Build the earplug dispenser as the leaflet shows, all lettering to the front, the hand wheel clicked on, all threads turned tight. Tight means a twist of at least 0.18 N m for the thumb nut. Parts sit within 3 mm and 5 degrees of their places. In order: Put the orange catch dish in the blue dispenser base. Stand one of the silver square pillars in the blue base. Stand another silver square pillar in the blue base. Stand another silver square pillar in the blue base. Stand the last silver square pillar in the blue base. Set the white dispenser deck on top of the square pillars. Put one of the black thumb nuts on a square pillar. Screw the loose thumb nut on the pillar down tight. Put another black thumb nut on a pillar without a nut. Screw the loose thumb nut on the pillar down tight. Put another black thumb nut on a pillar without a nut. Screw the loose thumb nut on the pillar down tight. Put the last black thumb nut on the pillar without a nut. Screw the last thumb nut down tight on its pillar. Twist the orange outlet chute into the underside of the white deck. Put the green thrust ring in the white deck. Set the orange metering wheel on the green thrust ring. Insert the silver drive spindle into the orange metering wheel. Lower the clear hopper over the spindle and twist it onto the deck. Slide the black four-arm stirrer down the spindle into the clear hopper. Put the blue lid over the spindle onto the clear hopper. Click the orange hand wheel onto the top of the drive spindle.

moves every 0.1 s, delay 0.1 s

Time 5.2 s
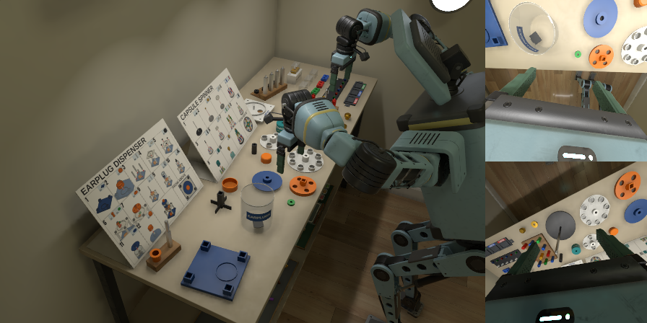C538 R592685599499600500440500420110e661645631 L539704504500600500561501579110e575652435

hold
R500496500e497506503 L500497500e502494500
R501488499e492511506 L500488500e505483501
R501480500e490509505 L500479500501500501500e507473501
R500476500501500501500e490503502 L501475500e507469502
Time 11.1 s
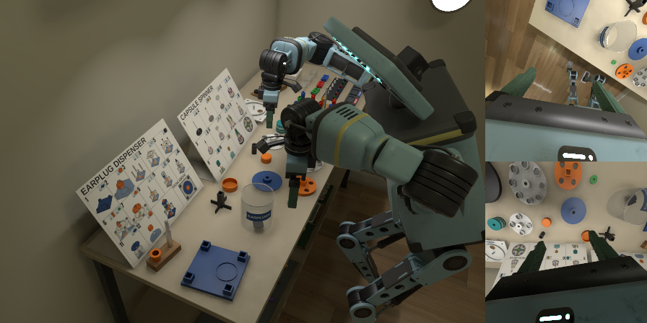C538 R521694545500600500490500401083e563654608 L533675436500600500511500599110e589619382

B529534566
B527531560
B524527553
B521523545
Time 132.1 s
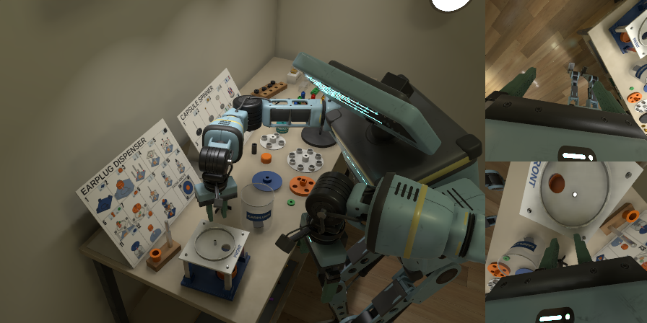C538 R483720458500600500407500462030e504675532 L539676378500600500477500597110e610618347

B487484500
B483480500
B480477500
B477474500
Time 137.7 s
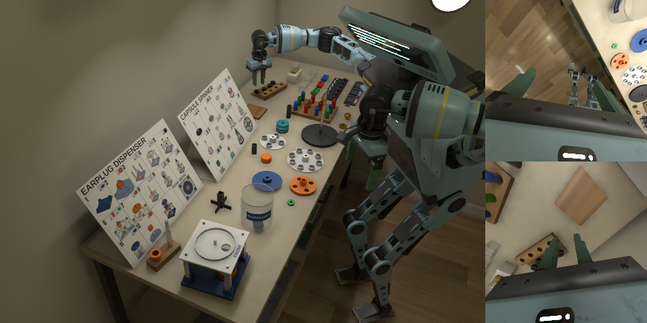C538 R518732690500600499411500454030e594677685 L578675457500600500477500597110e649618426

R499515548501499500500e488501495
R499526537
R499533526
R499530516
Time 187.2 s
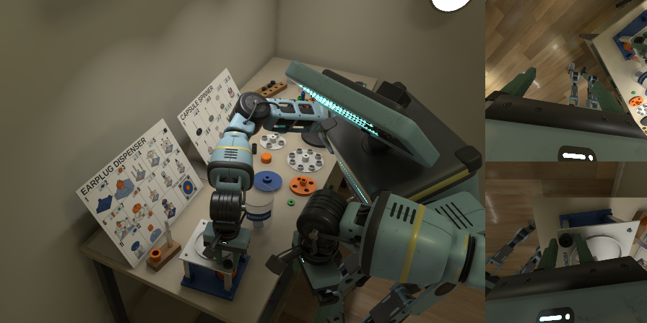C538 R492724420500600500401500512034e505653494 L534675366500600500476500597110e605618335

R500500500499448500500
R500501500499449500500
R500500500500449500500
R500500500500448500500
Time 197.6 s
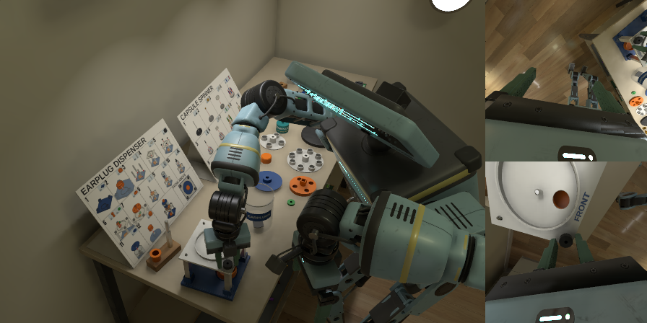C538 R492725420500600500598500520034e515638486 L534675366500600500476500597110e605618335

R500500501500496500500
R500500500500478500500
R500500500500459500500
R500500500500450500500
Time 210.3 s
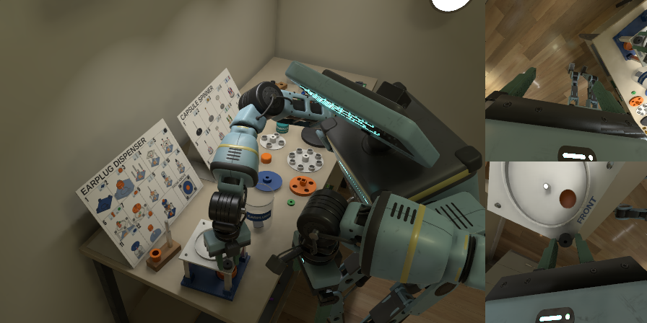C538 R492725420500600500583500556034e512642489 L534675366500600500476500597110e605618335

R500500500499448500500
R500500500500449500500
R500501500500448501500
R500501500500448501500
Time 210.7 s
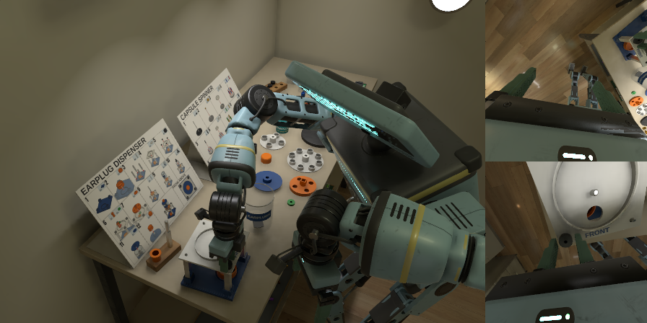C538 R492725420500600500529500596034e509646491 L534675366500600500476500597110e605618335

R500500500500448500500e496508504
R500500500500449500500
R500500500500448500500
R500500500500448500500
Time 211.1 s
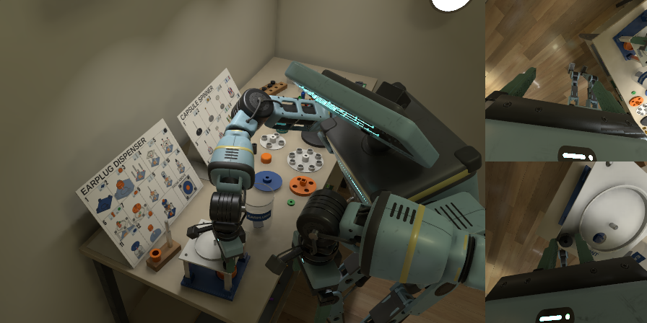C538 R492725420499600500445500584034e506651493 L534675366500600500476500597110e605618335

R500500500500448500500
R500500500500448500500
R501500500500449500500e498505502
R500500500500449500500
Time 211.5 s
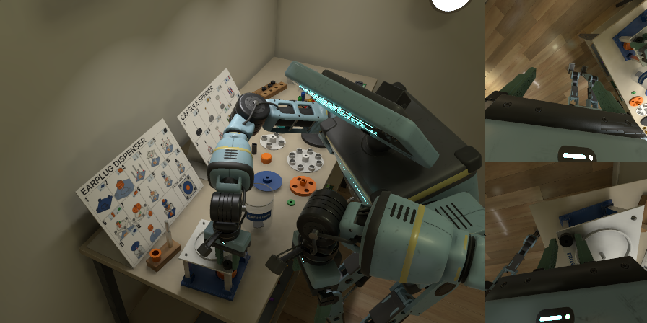C538 R492725420500600500402500521034e505654495 L534675366500600500476500597110e605618335

R500500500500448499500
R500501500500448499500
R500500500500448500500
R500501500500448500500
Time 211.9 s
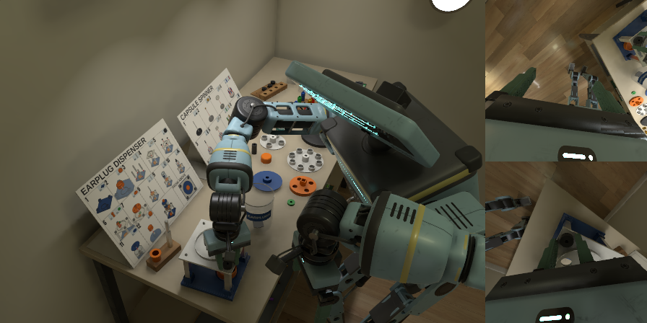C538 R492725420500600500415500447034e504658495 L534675366500600500476500597110e605618335

R500500500500448500500e499504500
R500500500499449500500
R500500500500449500500
R500500500500452500500
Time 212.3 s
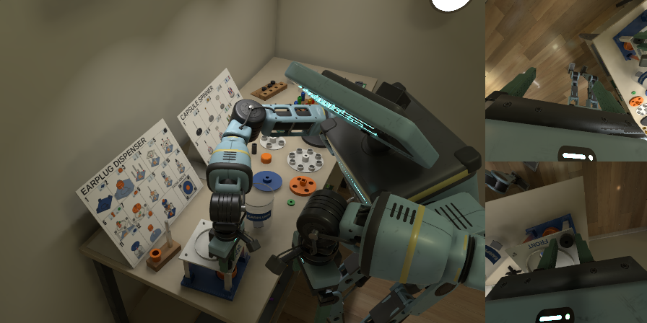C538 R492725420500600499476499403034e503661496 L534675366500600500476500597110e605618335

R500500499500469500500
R500500500
hold
R500500500500500500480
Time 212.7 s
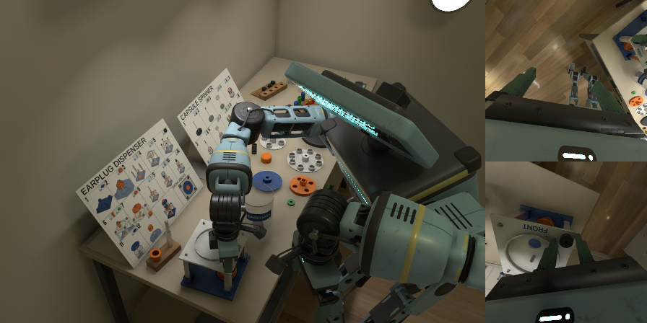C538 R492725420500600500513500401034e503662496 L534675366500600500476500597110e605618335

R500500500
hold
hold
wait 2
R500500500500522500500
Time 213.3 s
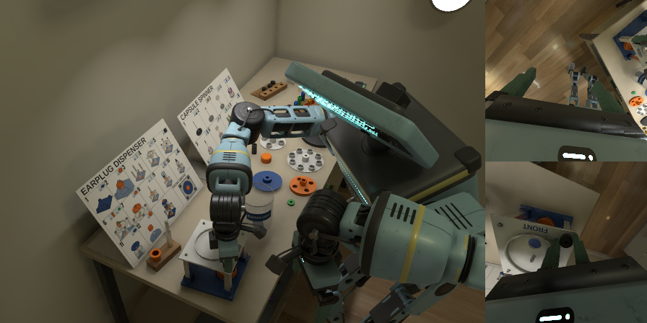C538 R492725420500600500513500401025e503662496 L534675366500600500476500597110e605618335

R500500500500543500500e502492500
R500500500500551500500
R500500500500551500500
R500501500500551500500
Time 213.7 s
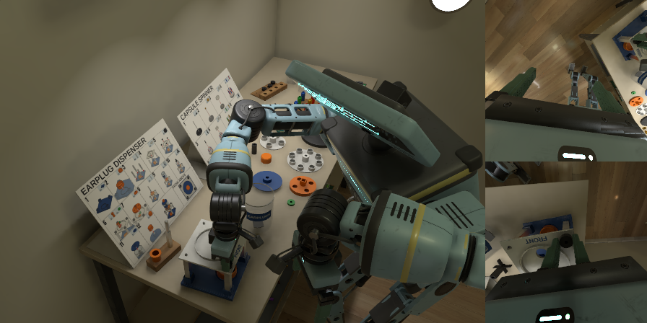C538 R492725420500600499464499407025e504659496 L534675366500600500476500597110e605617335

R500500500500551500500
R500500500500551500500e502492498
R500500501500551500500
R500500501500551500500
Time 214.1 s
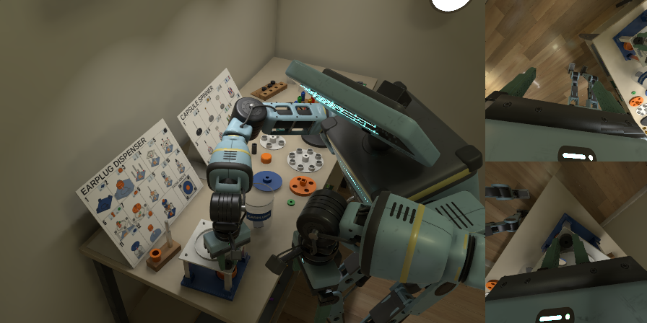C538 R492725420500600499406499466025e504656495 L534676366500600500476500597110e605618335

R500500501501551499500
R500500500501552499500e504490496 Le500500501
R500500500500551500500
R501500500500551500500
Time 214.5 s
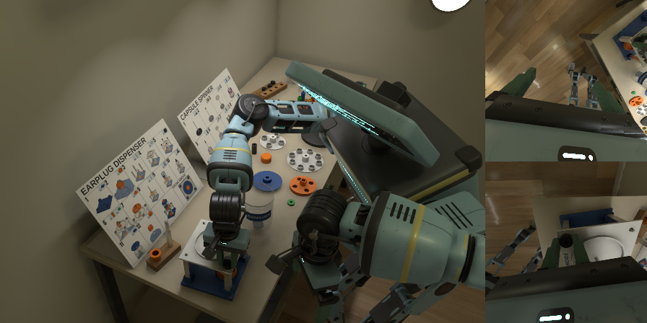C538 R492725420500600499409500542025e506652494 L534675366500600500476500597110e605618335

R501500500500551500500
R500500500500552500500
R500500500500552500500
R500500500500551500500e506488493
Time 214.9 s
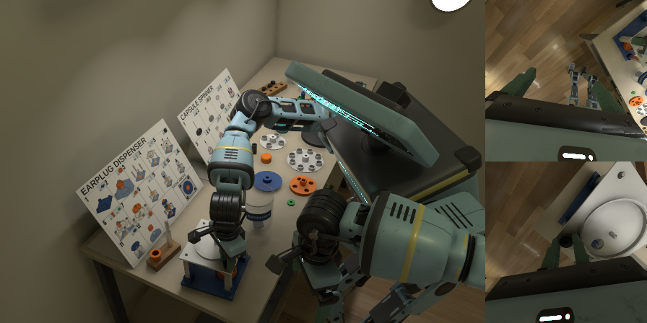C538 R492725420500600499463501593025e507649493 L534675366500600500476500597110e605617335

R500500500500550500500
R501500500500544500500
R501500500500538500500
R501500500500534499500
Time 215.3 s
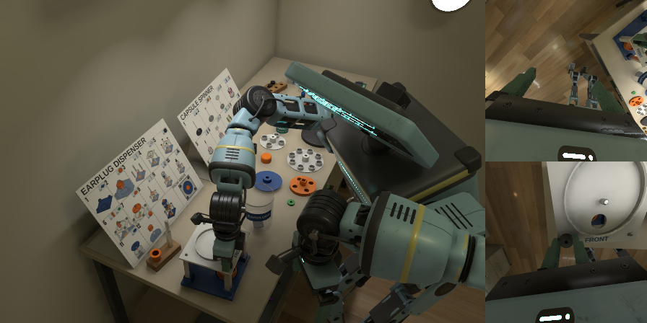C538 R492725420499600500531501595025e509645491 L534675366500600500476500597110e605618335

R500500500500533499500
R501500500500534500500
R500500500500532500500
R500500501500520500500
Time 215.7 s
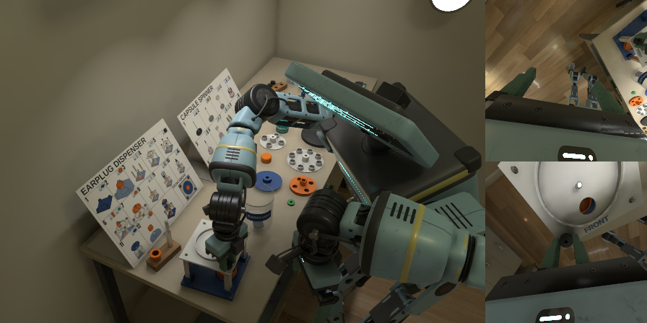C538 R492725420500600499568501573024e511643490 L534675366500600500476500597110e605618335

hold
R500500501501502500500
hold
hold
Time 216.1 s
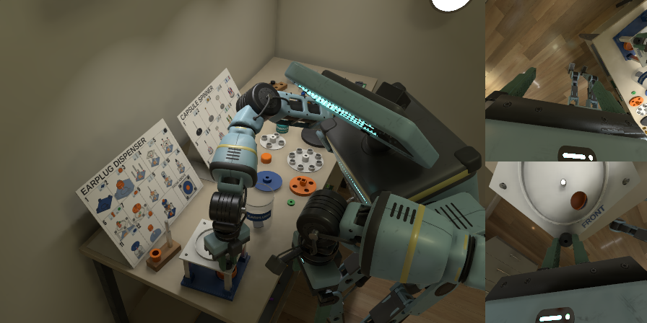C538 R492725420500600500580501560024e511642489 L534675366500600500476500597110e605618335

R500500501500500500514
hold
hold
hold
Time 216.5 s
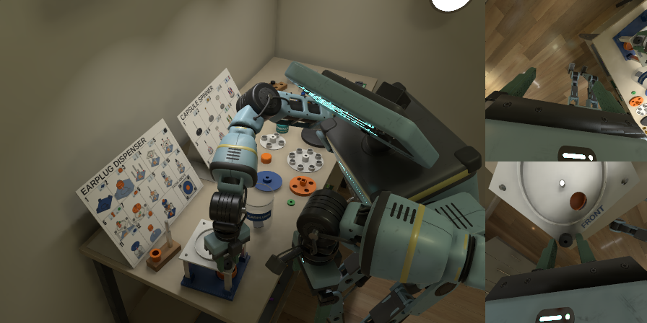C538 R492725420500600499580501560038e511642489 L534675366500600500476500597110e605618335

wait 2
R500491501
R500482504500500500495
R499479516
R499483529501499499494
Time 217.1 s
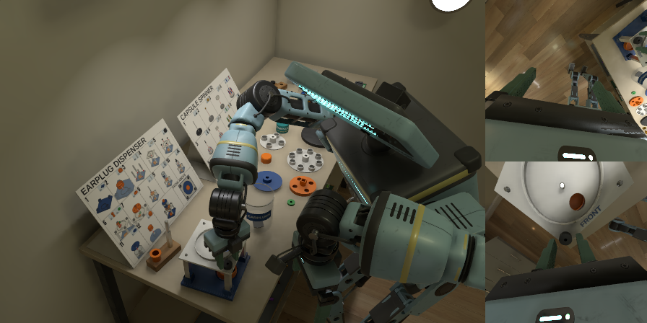C538 R492720421499600499580501560033e512638493 L534675366500600500476500597110e605618335

R499492541501498499500
R499500548
R498503550500498500500e493499549
R498503550e492507553
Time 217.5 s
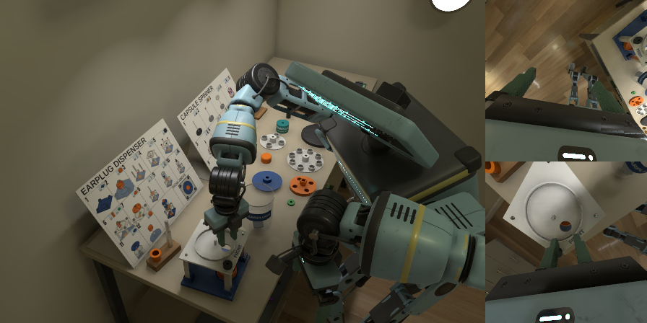C538 R491717437500600500579500562029e511634505 L534675366500600500476500597110e605618335

R498505550500498500500e495510552
R499508548500498499500e499509547
R499509545501498499500e500514545
R499508540e502513540
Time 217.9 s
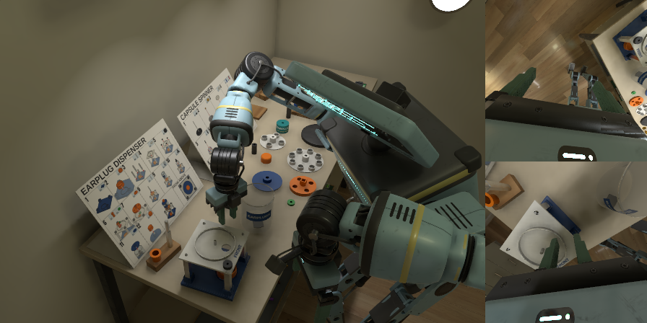C538 R490720461500600500577500564029e508639533 L534675366500600500476500597110e605617335

R499507529500499500500e503510529
R499503518
R500502509
R500500503501500500500
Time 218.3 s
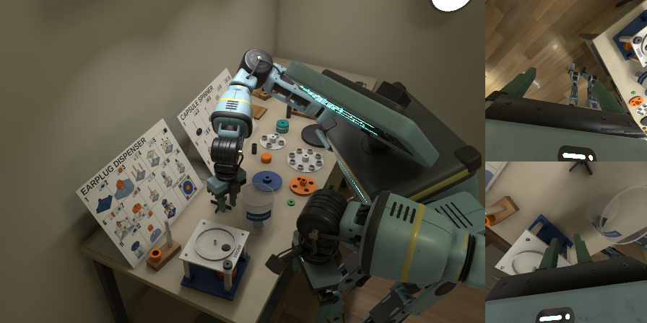C538 R490722471500600499576500565029e509642541 L534675366500600500476500597110e605618335

hold
hold
B499499500
B497496500
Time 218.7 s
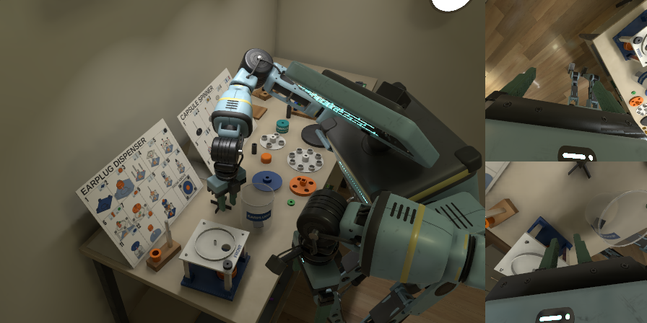C538 R490722472500600500576500565029e510642542 L534675366500600500476500597110e605618336

B494493500
B491489500
B488484500
B485480500
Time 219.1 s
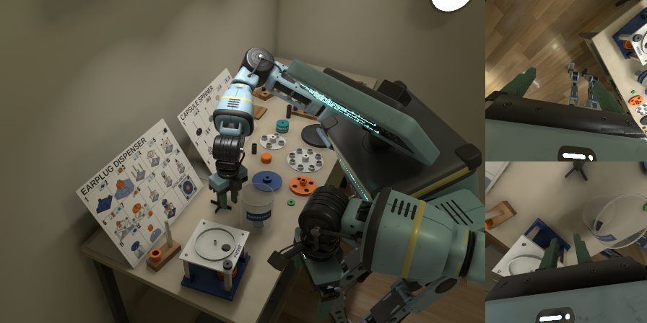C538 R492722476500600501576500565029e512641547 L536676370500600500476500597110e608618341

B482478500
B479475500
B477471500
B476468500
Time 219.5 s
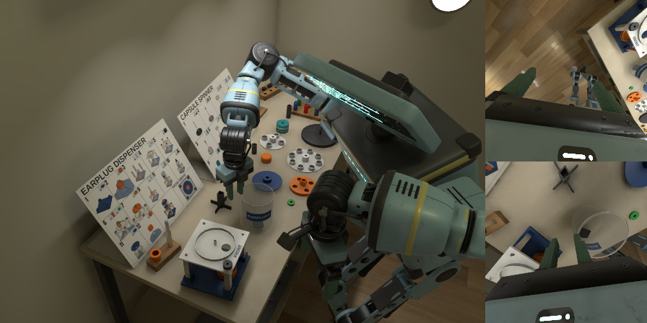C538 R496722486500600500576500565029e516641556 L540675380500600500476500597110e612618350

B474467500
B472465500
B471463501
B470462501
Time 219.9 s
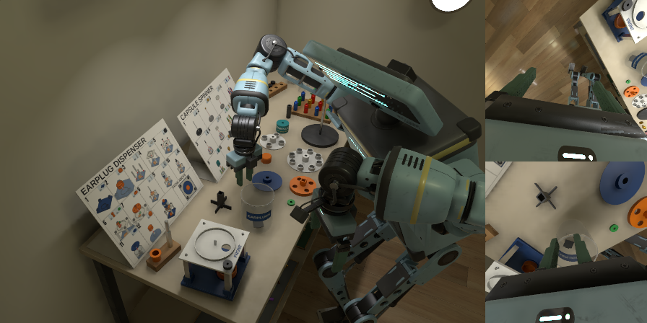C538 R505722505500600500576500565029e526642577 L549675399500600500476500597110e621618371

B469462500
B469462500
B470462500
B470462500
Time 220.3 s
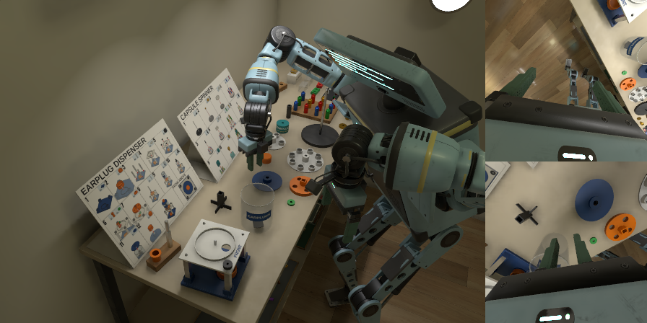C538 R513722522500600500576500565029e532642592 L557675417500600500476500597110e628618386

B471463500
B472464500
B473466500
B475469500
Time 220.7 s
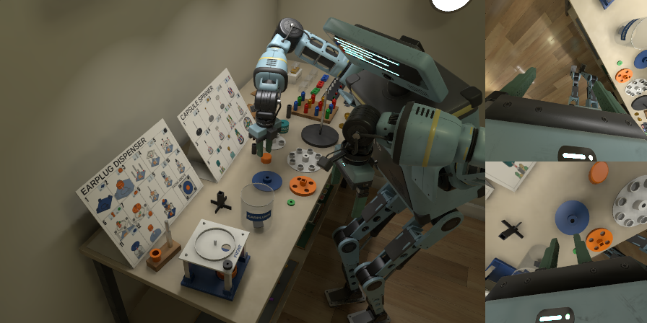C538 R521722541500600500576500565029e541641610 L565675435500600500476500597110e637618404

B477471500
B480474500
B482477501
B484480501
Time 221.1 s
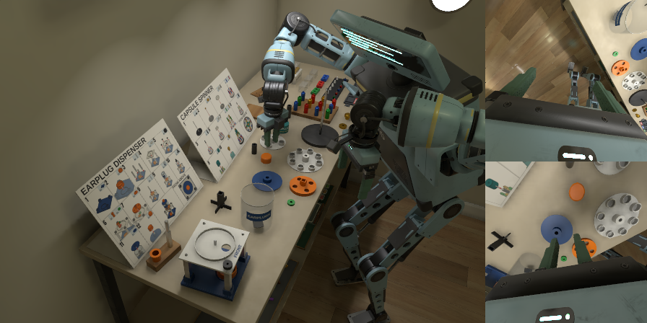C538 R528722557500600500576500565029e548641628 L572675452500600500476500597110e645618422

B487484500
B490488500
B494492500
B497495500
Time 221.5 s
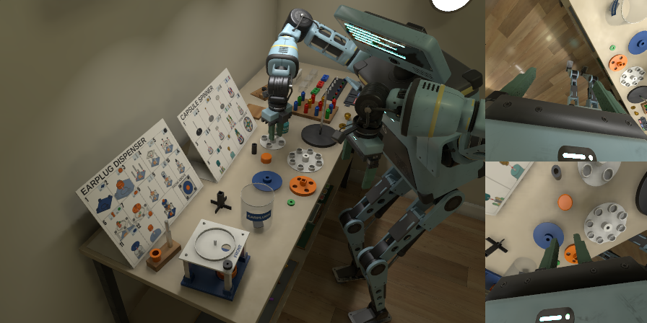C538 R532722564500600500576500566029e551641634 L576675459500600500476500597110e647618428

hold
hold
hold
hold
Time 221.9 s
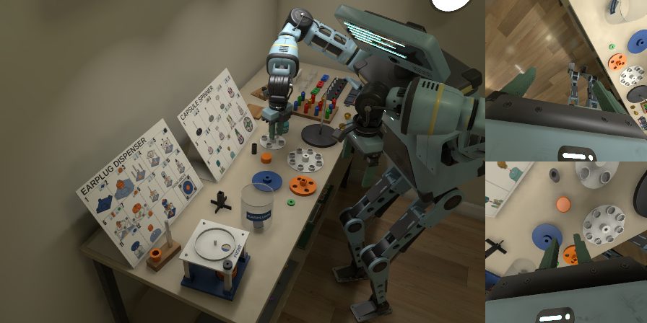C538 R532722565500600500576500566029e551642635 L576675460500600500476500597110e648618429

hold
hold
R500501511
R499502523500499500500e505510525
R498503538500498500500e509517538
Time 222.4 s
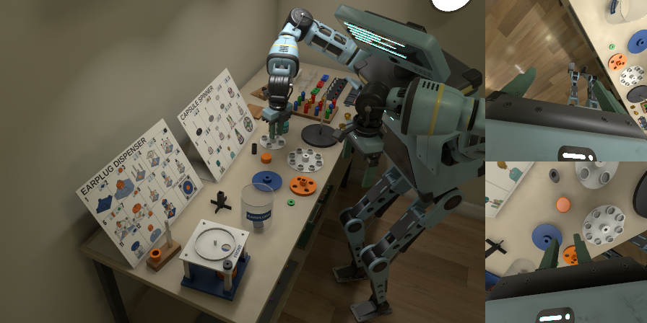C538 R532723568500600501575500566029e552643640 L576675460500600500476500597110e648618429

R498504550500498500500e516518547
R497504555500498500500e521523551
R497504554500497500500
R498504554
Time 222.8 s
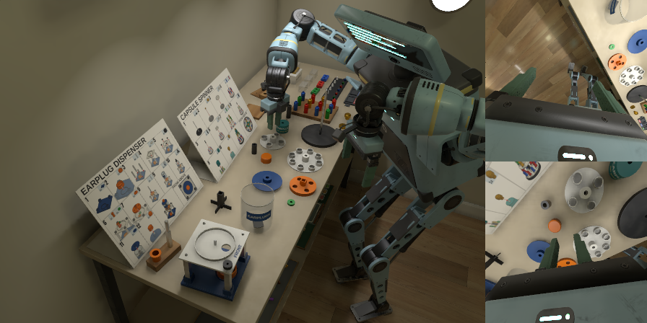C538 R530724589500600500573500568029e561652661 L576675460500600500476500597110e648618429

R498504554500498500500
R498504554500497500500e531524536
R497504555501497500500
R497504555501498500500
